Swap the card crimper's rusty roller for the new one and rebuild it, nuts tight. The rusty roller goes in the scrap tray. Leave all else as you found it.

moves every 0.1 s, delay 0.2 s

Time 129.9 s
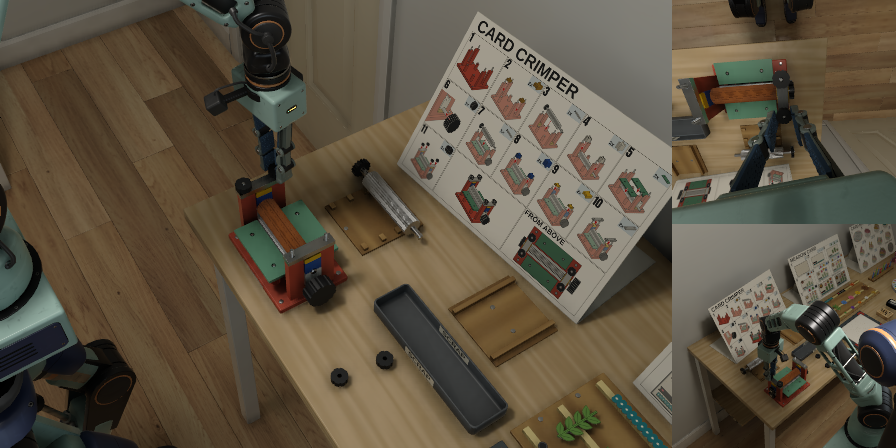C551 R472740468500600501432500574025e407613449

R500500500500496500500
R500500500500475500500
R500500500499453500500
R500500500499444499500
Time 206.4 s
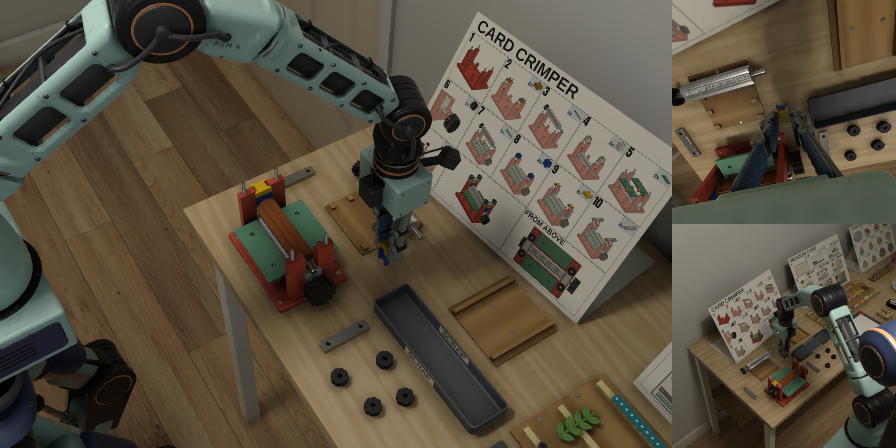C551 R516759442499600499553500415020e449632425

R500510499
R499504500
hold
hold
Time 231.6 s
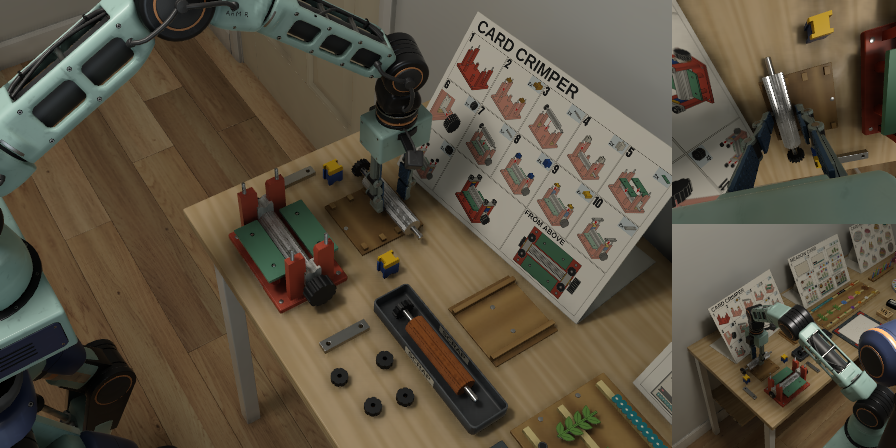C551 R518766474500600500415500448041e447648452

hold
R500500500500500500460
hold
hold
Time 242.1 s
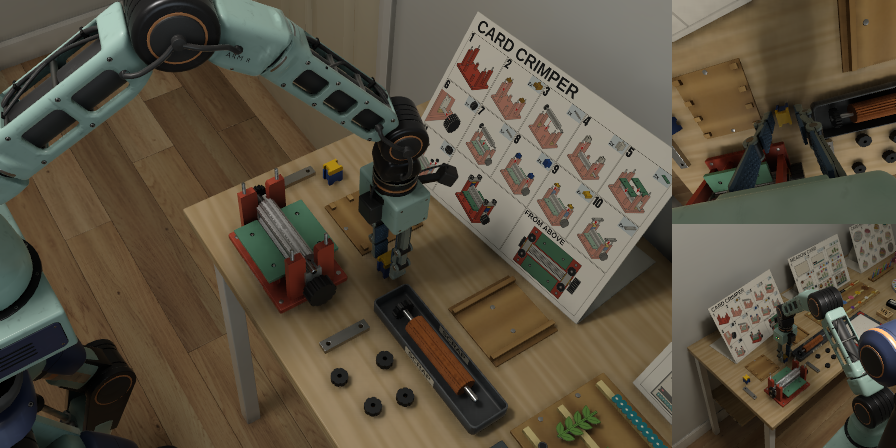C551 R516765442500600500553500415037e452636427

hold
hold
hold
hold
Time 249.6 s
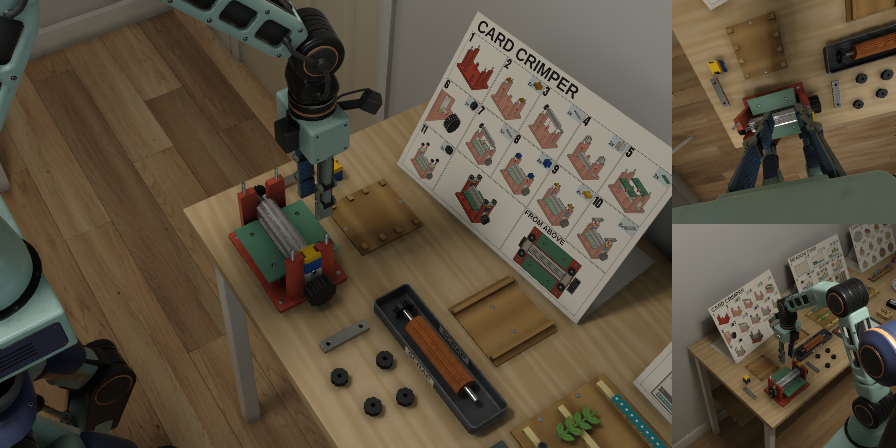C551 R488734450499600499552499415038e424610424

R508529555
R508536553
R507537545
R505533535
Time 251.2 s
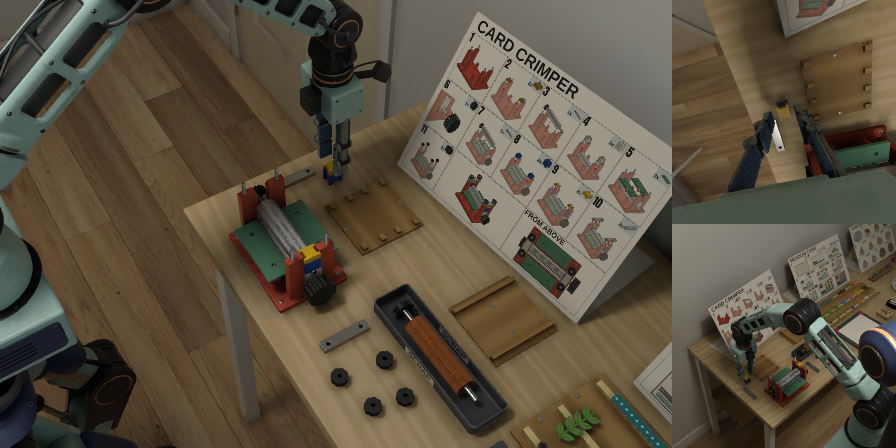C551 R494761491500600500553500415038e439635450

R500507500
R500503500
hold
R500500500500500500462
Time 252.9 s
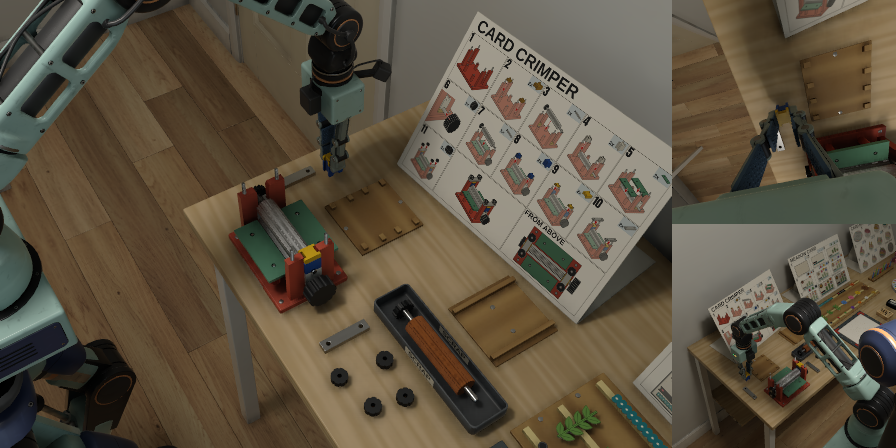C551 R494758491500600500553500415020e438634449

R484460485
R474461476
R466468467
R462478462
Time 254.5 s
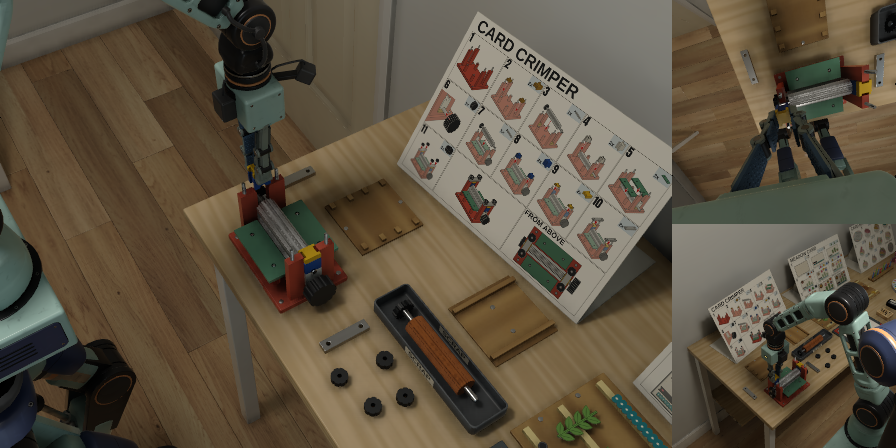C551 R466737464500600500553500415020e413606427

R500500500500501500500
R500502499
R500504499
R501505499
R501505500
R500505500
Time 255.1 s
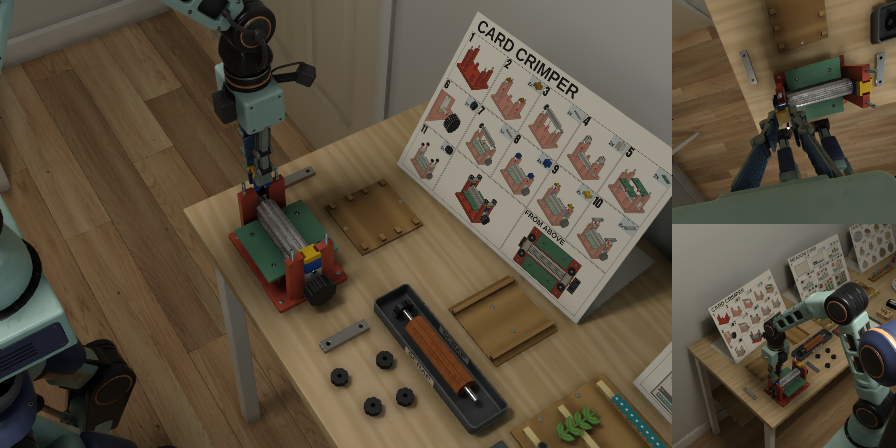C551 R466737464500600500552500415020e414606428

R500506500
R500506500
R500506500
R500505500
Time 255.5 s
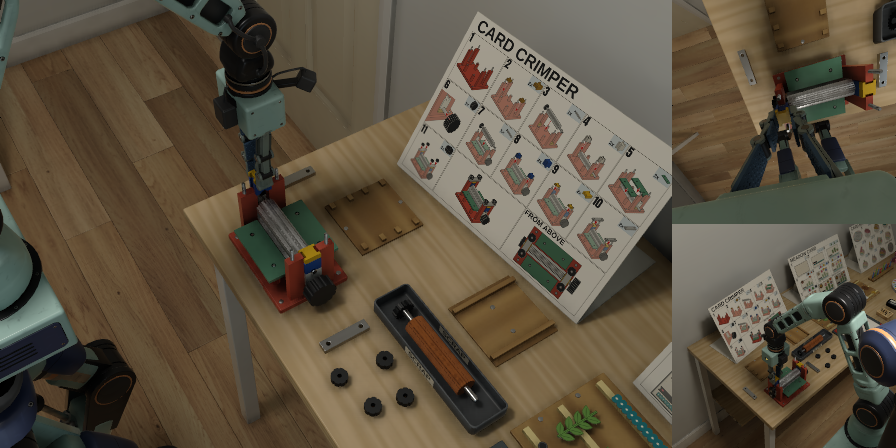C551 R466740464500600500552500415020e415607429

R500505500
R500505500
R500506500
R500506500
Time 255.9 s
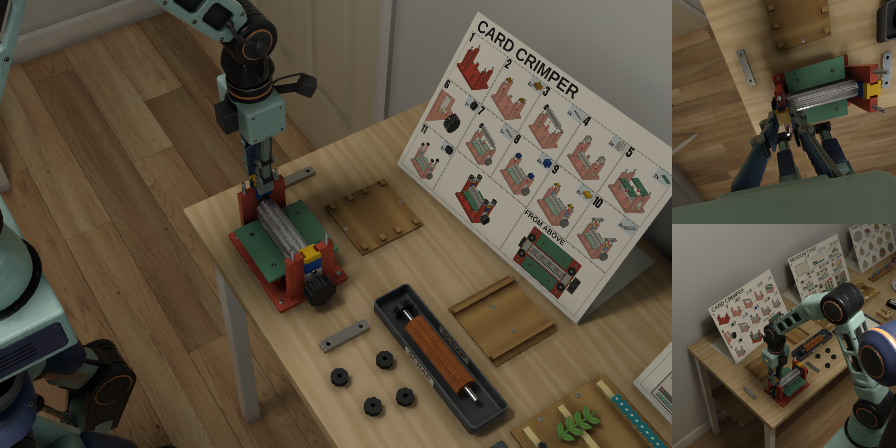C551 R466742464500600500552500415020e416608430

R500506500
R500505500
R500505500
R500506500
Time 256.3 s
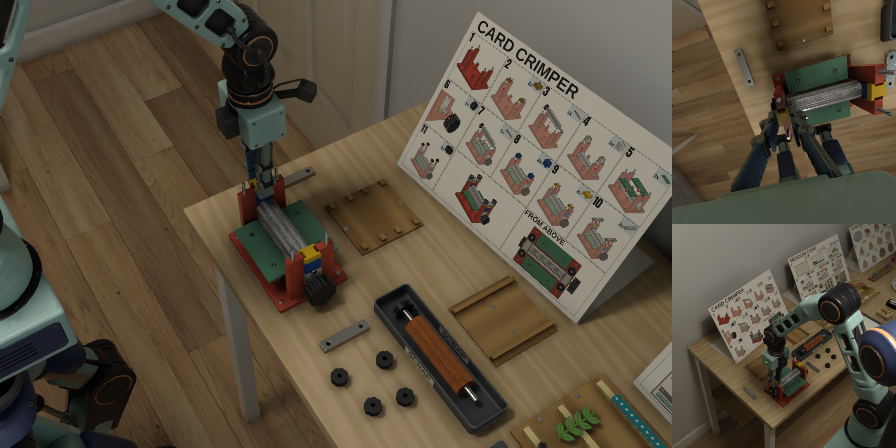C551 R466745464500600500552500415020e418609431

R500506500
R500505500
hold
hold
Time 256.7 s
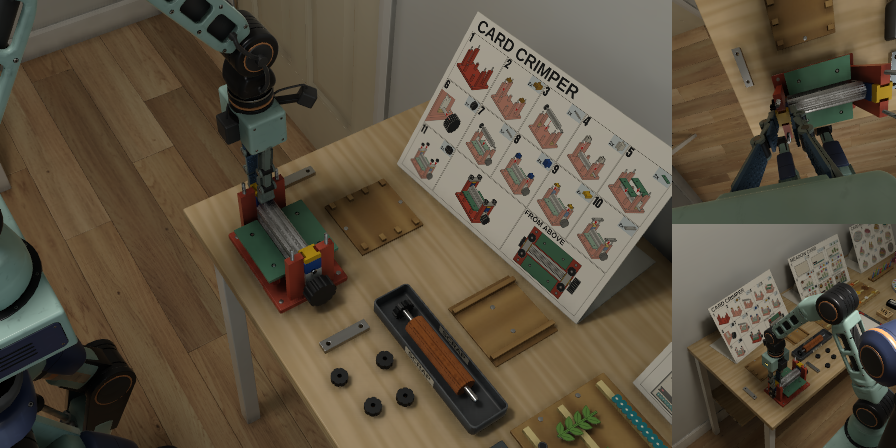C551 R466748464500600500552500415020e419610432

R500500500
hold
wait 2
R500500500500500500514
hold
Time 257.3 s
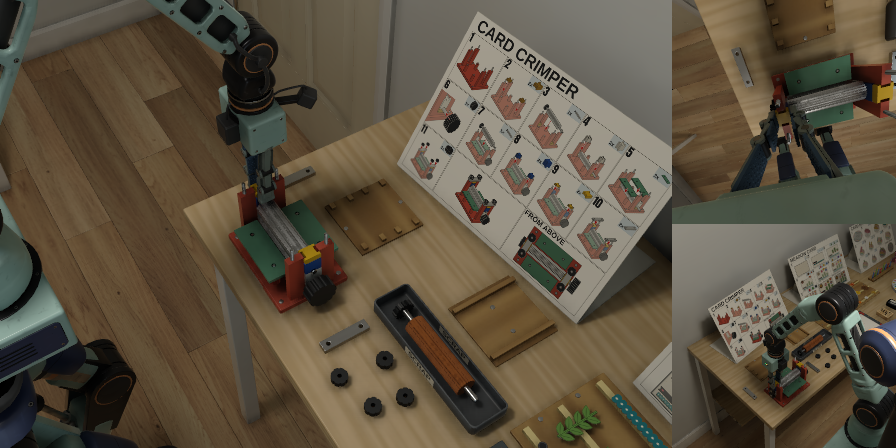C551 R466748464500600500552500415020e419610432

hold
hold
hold
hold
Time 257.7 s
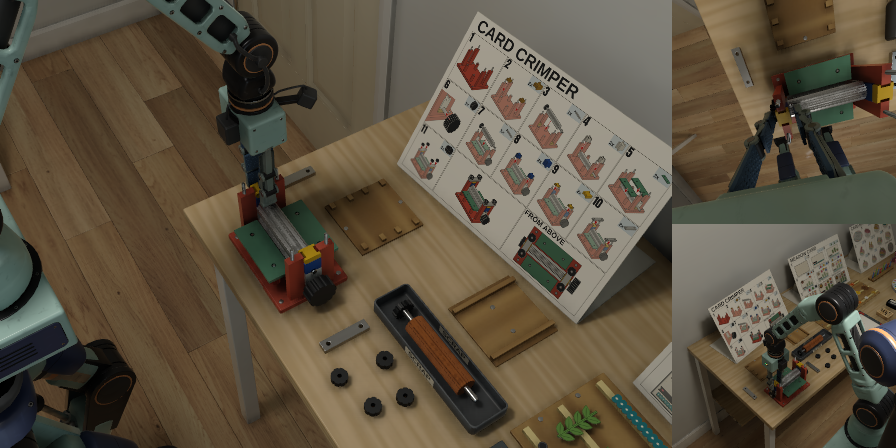C551 R466748464500600500552500415035e419610432

R500492500
R500482500
R500473500
R500469500
R500477500
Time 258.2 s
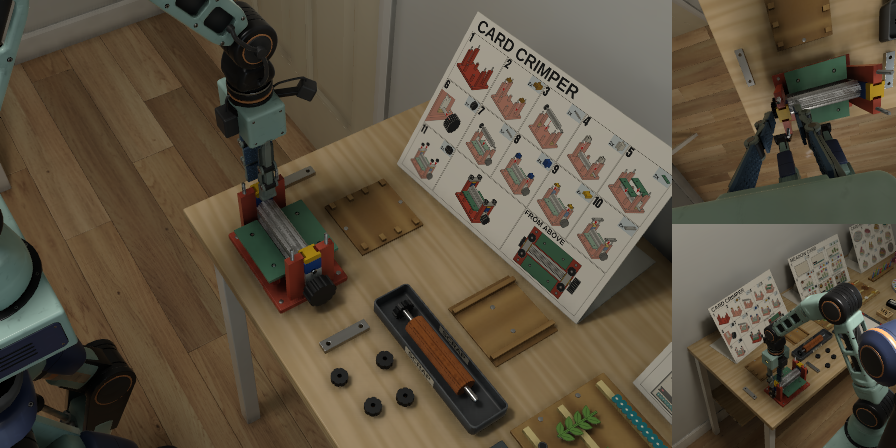C551 R466742464500600500552500415034e417608430

R501489499
R504497493
R509500485
R517500473
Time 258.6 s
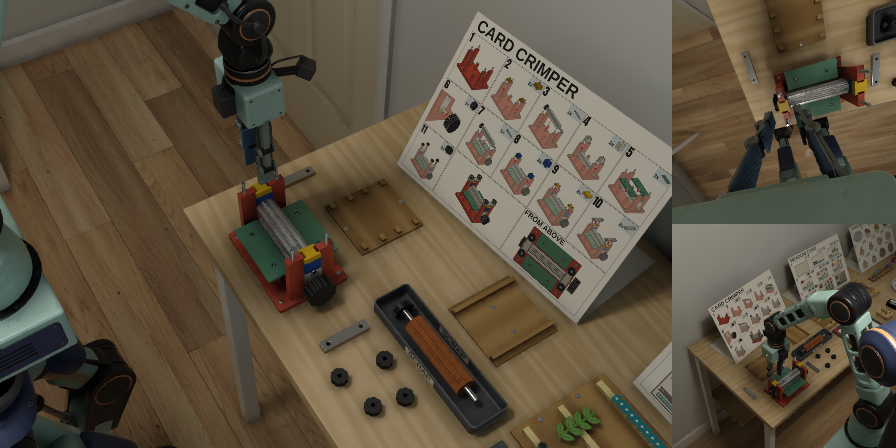C551 R466734464500600500552500415035e412605426

R524500463
R528500456
R529500452
R531500450
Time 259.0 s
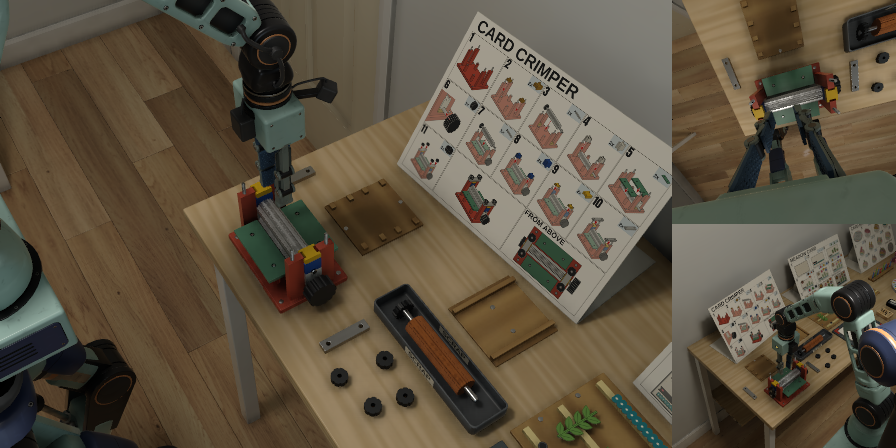C551 R474734450500600500552500415035e414605423

R531501451
R530504453
R529509453499500499500
R526522459
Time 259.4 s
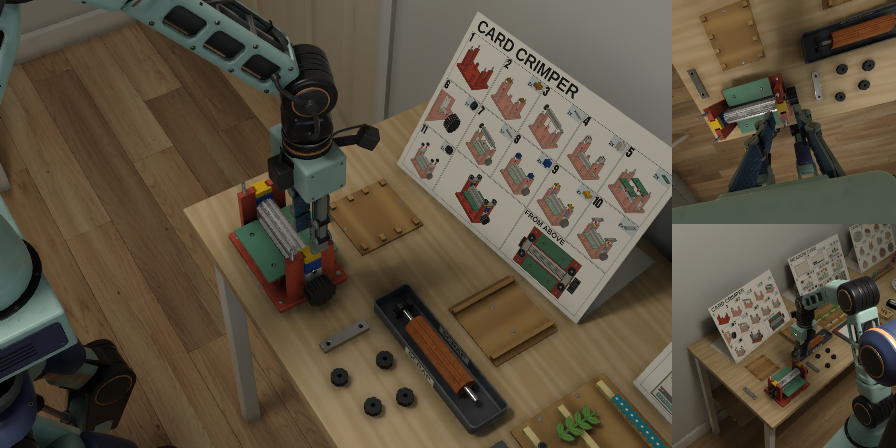C551 R488734429499600501552501415035e421607416

R520534470
R512539483
R505539492
R501536498
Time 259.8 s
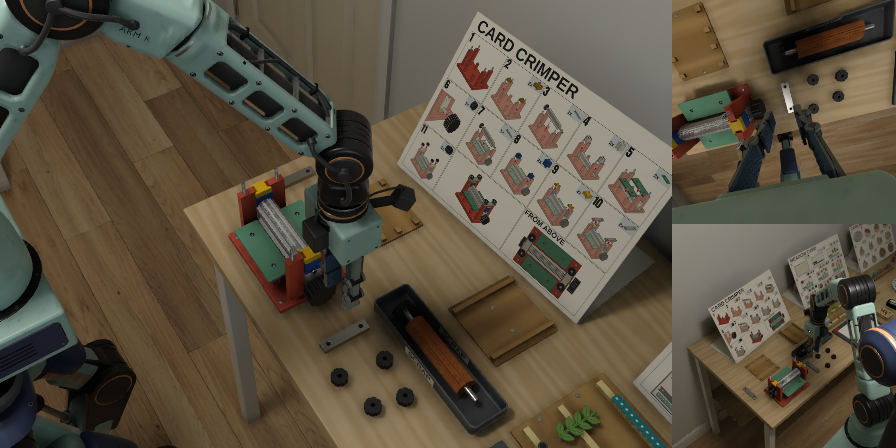C551 R498745413499600500552501415035e433613411

R500529500
R500520501
R500511501
R500505500
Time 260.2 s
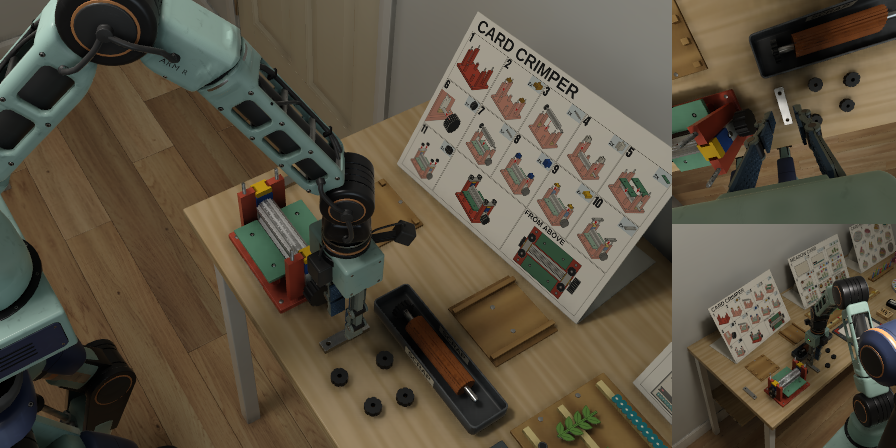C551 R498760411499600500552500415034e442621411

hold
hold
hold
R500504500
R500510500
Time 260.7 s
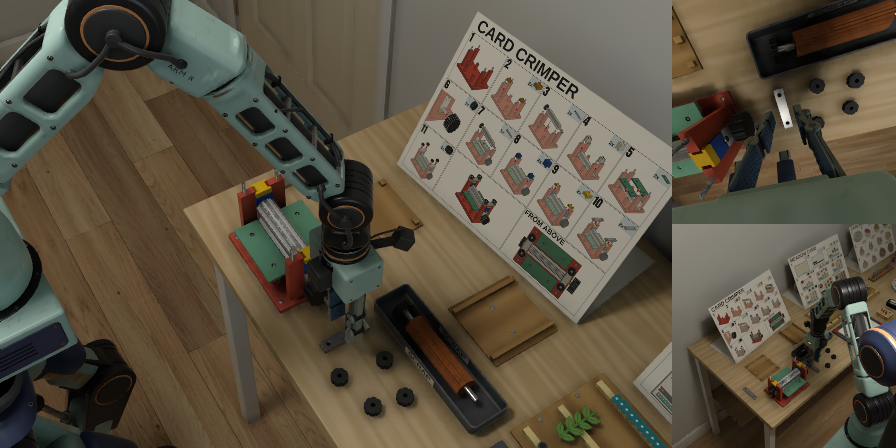C551 R498762411500600500552500415034e444622412

R500514500
R500515501500499500500
R500512501
R500507500
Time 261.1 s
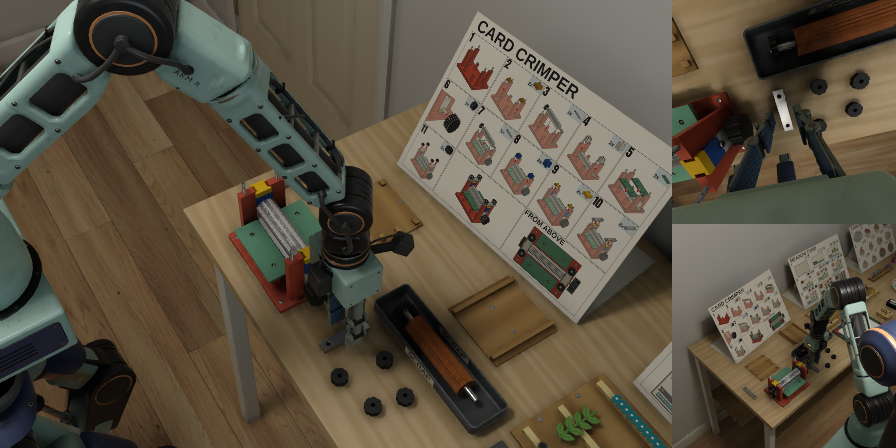C551 R498766411500600500552500415035e446624412

hold
hold
R500500500500500500465
R500500500
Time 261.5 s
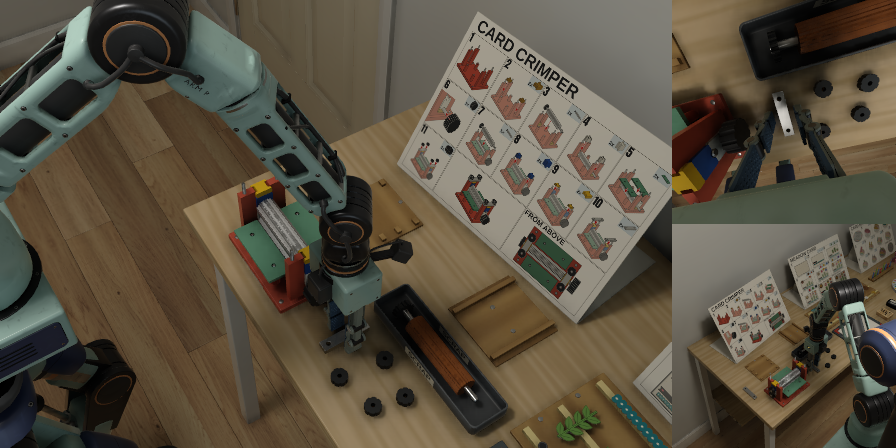C551 R498769412500600500553500415034e448627412

hold
hold
hold
hold
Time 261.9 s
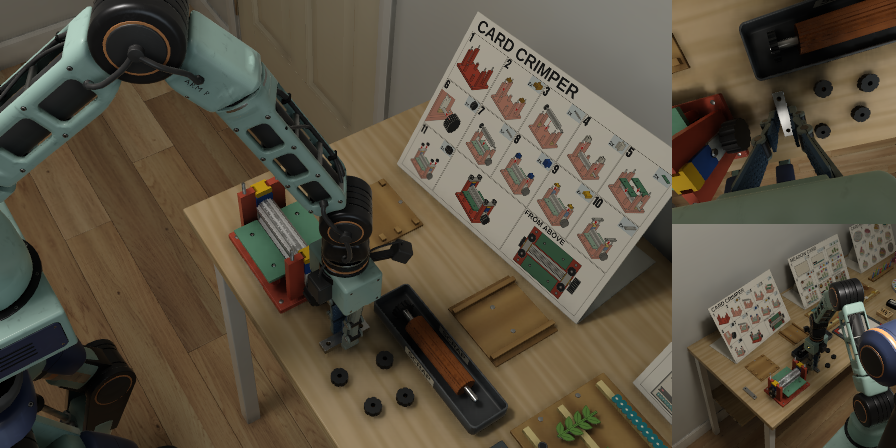C551 R498769412500600500553500415017e448627412

hold
hold
R500491500
R500481500
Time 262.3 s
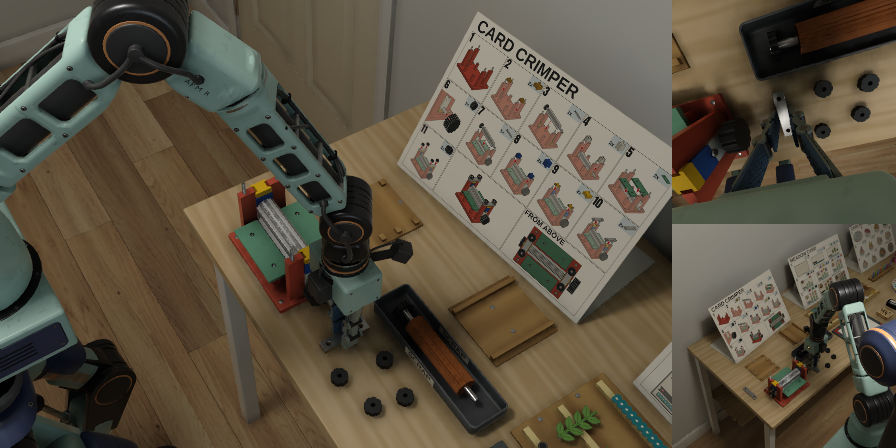C551 R498769412500600500553500415017e448627412

R499470500
R499462500
R500459500
R500459501
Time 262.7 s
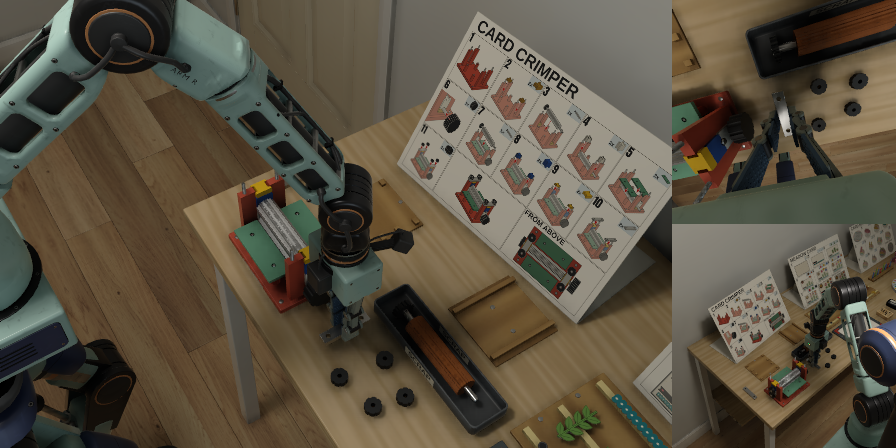C551 R498762412500600500553500415017e444622411

R496460506
R491462512
R484472524
R479483535
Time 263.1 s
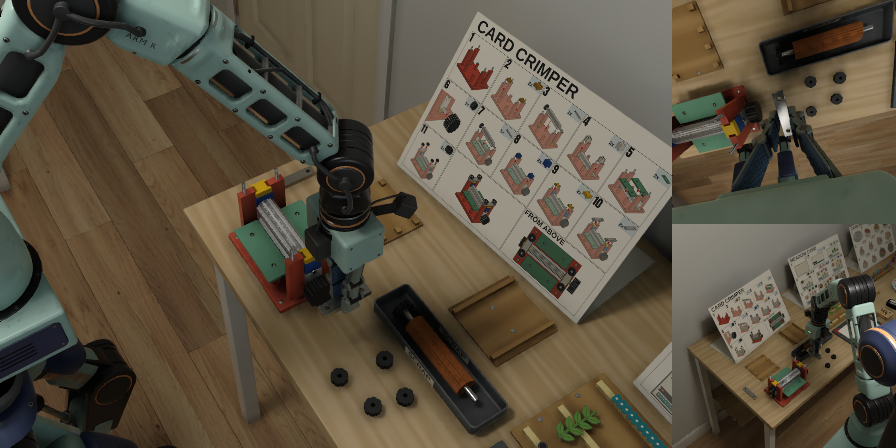C551 R498744413500600500553500415017e433613411

R478493537
R480498533501501500500
R487500521
R493500511
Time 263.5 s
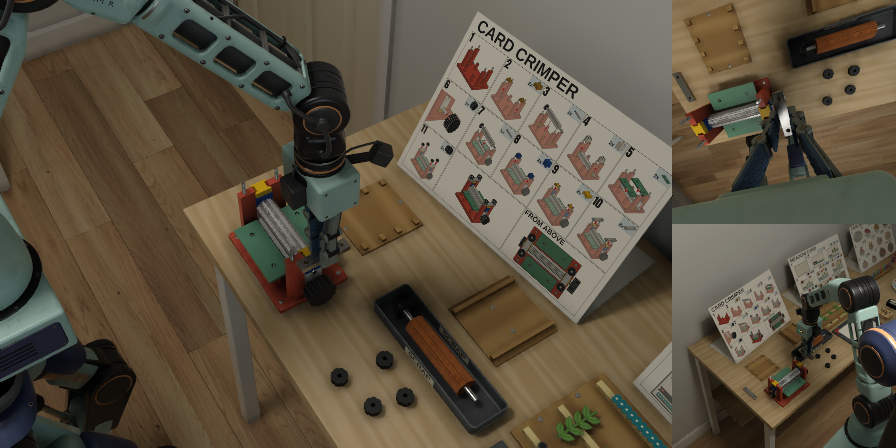C551 R489735426500600499553499415017e423608415

R498500504
hold
R500499500
hold
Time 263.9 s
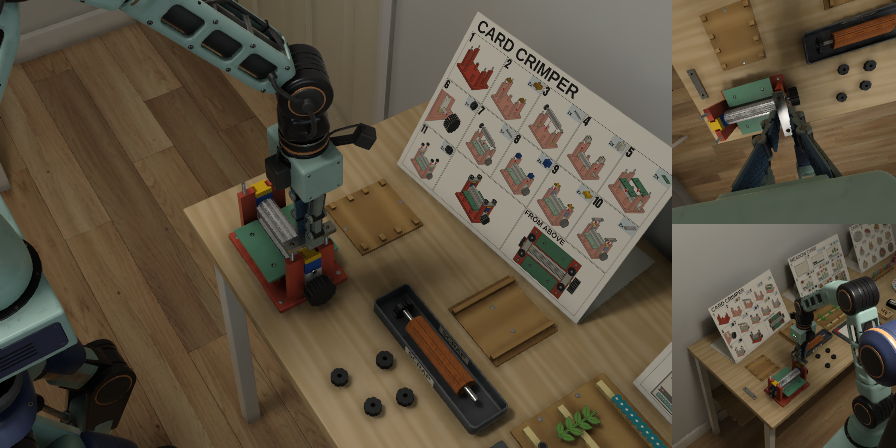C551 R486735432500600500552500415017e421607417

R500500500
R499502500
R499503500
R499504500
R499505500
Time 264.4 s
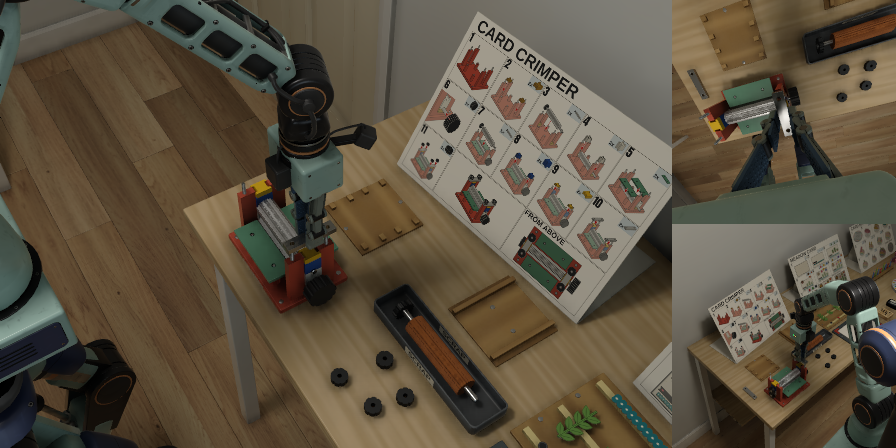C551 R486735432500600500552500415017e421607417

R500505500
R500505500
R500506500
R500505500
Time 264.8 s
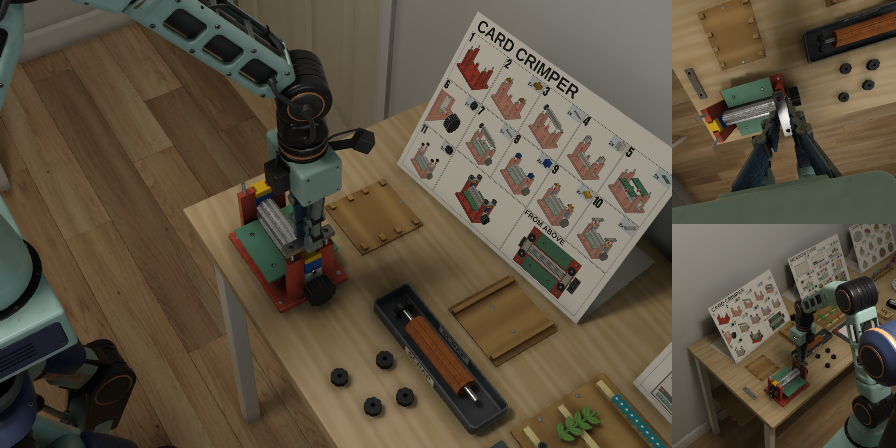C551 R485737432500600500552500415017e422607417

R500505500
R500505500
R500506500
R500506500
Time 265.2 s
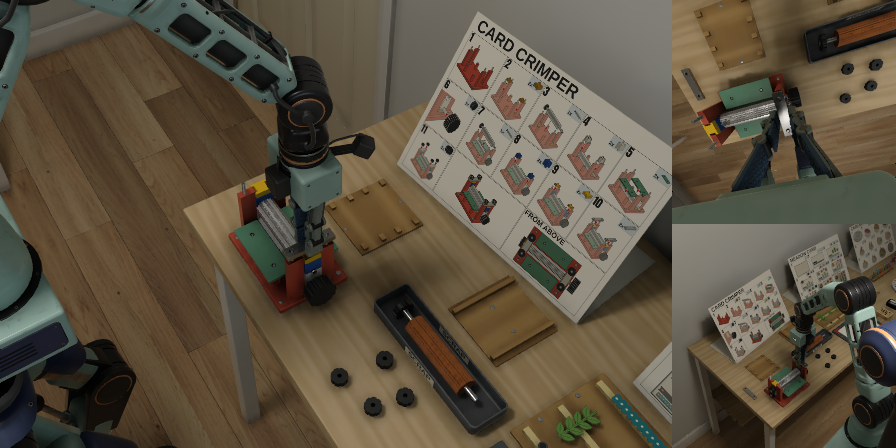C551 R485740432500600500552500415017e423608417

R500505500
R500504500
R500503500
hold
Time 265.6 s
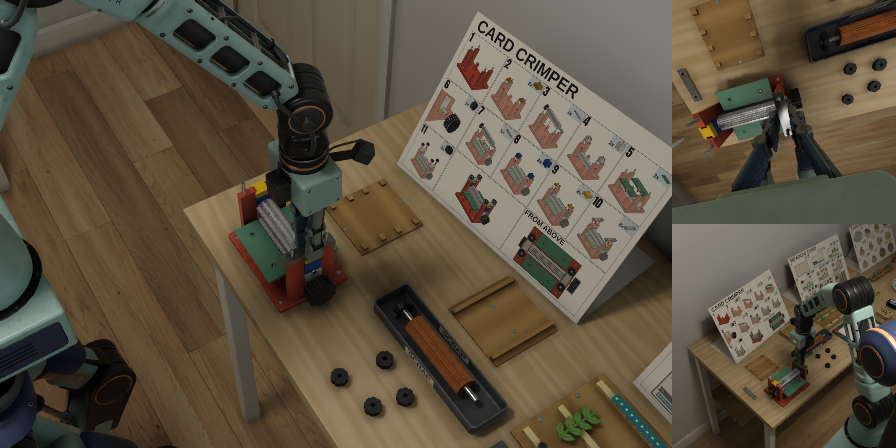C551 R485742432500600500552500415017e425609418

hold
R500500500500500500500
hold
hold
hold
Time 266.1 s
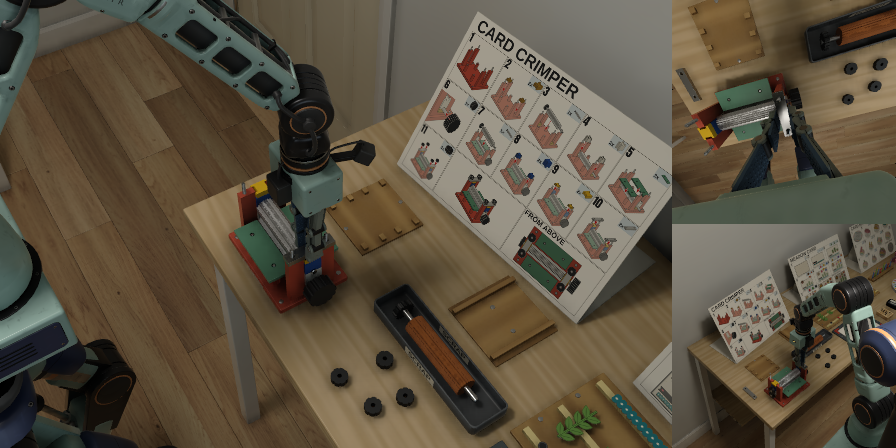C551 R485743432500600500552500415017e425609418

R500500500500500500515
hold
hold
hold
hold
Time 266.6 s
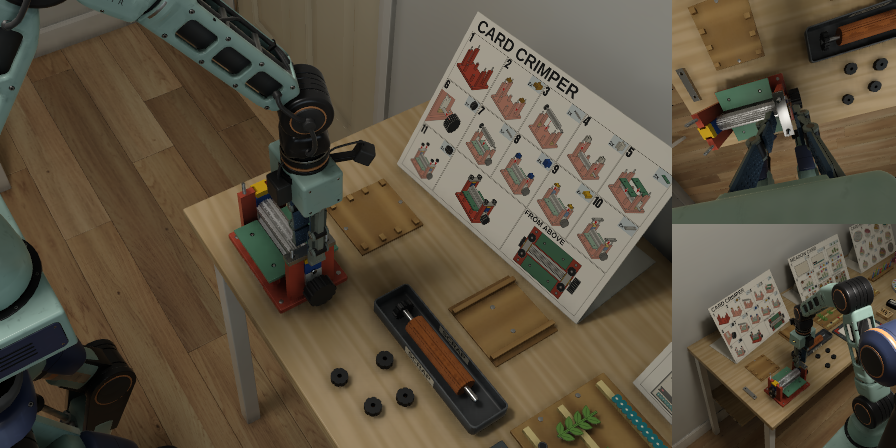C551 R485743432500600500552500415032e425609418

hold
R500492500
R500484500
R499480500
R499481501
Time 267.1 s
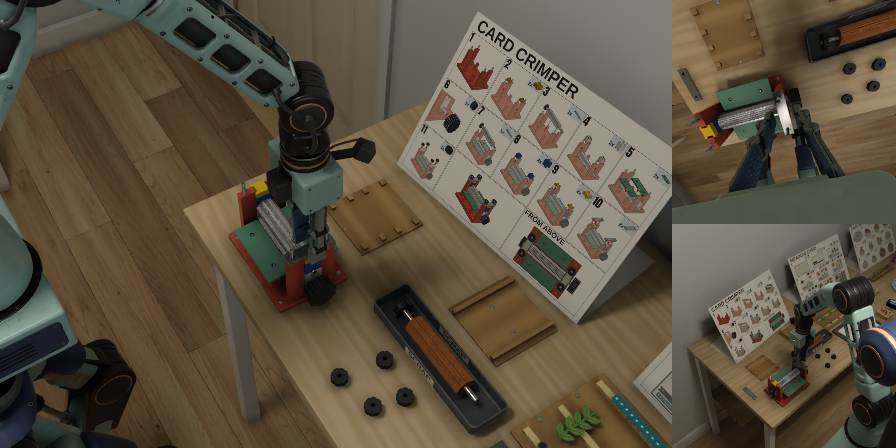C551 R485740432500600500552500415032e425609418

R499488508
R498496517
R496500532
R494501544
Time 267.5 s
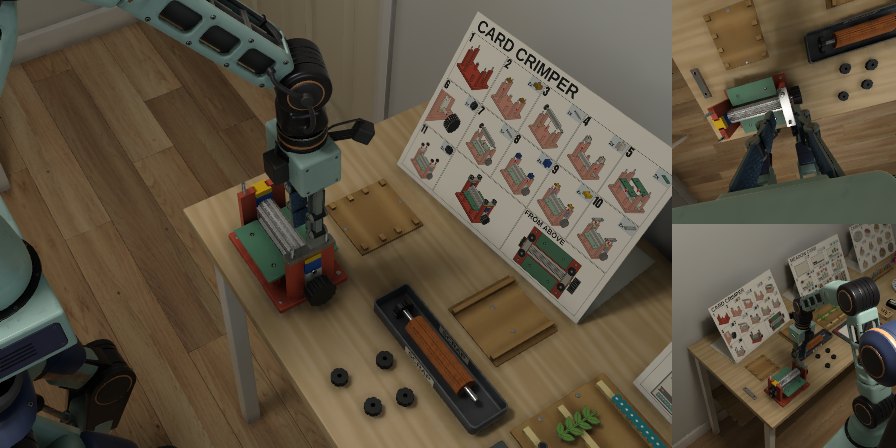C551 R485734435500600500552500415032e420606417

R492501553
R492500555
R491499557
R491501556
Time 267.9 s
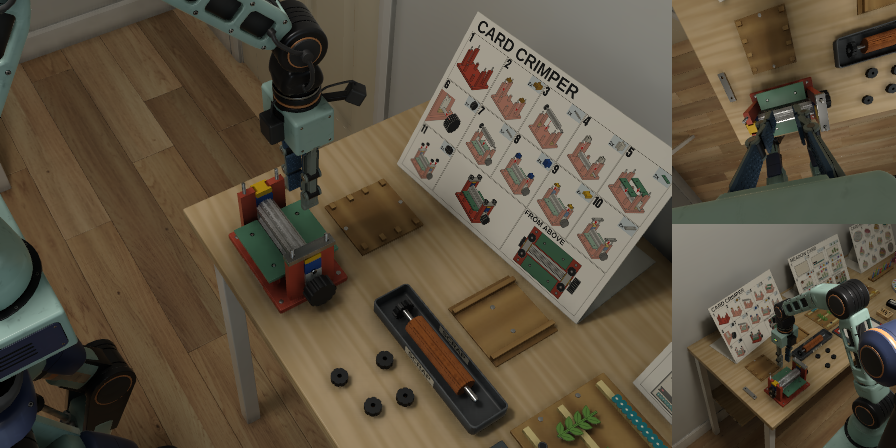C551 R482734455500600500552500415032e420608424

R491504556
R493509552
R494521541
R496534529
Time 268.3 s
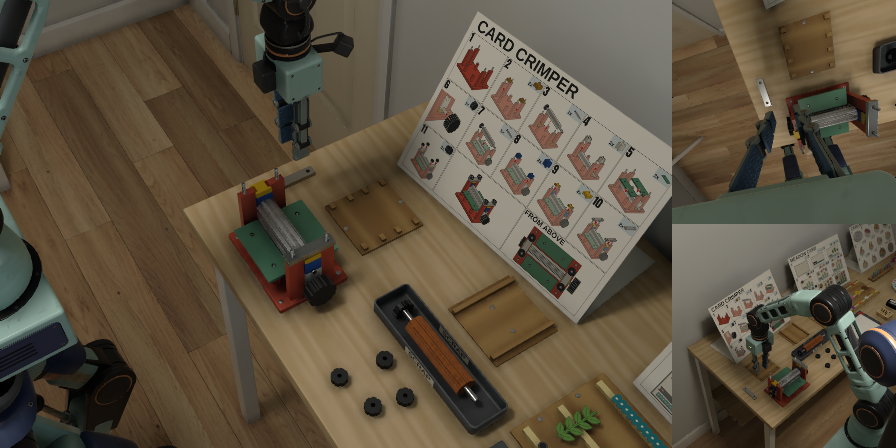C551 R479735479500600499552499415032e422612435

R499540515
R500539505
R500535501
R500529500
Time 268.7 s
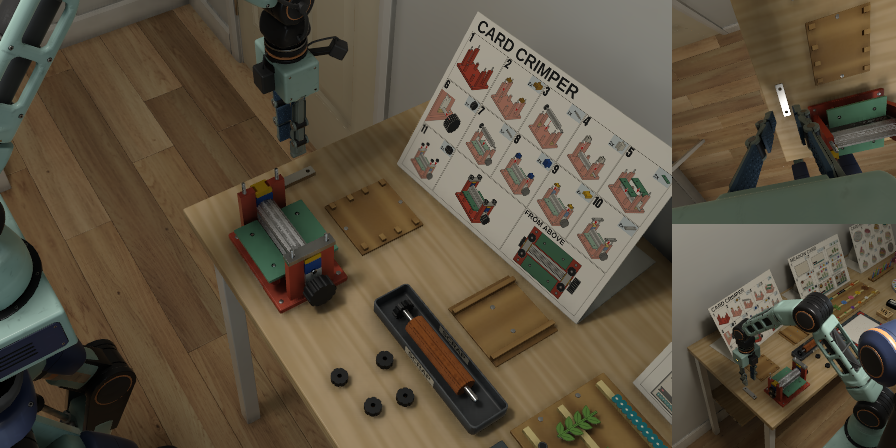C551 R477750490500600499552499415032e427621446

R500521499
R500512499
hold
R500501500
